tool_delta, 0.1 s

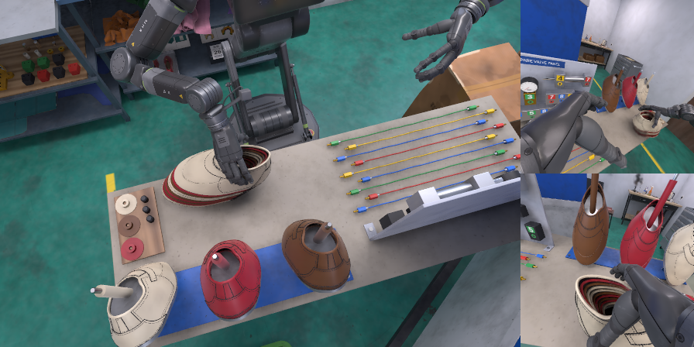R -55 828 387, 40 92 3, 8 0 -100, 96, tips 15 -22 117, 21 116 118, 4 116 120, -12 116 116, -28 113 96. L 362 614 568, -84 53 -9, -7 7 100, 96, tips 16 12 123, 21 -102 125, 3 -106 126, -13 -107 122, -27 -102 104. Base. Camera 993, -2 92 38, 100 2 0

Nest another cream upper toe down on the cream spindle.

R499500502500500500500t500504503i500496503m500496503r500496503l500496503 L500500500t500499500i500497499m500500500r500501500l499497498 B500500500
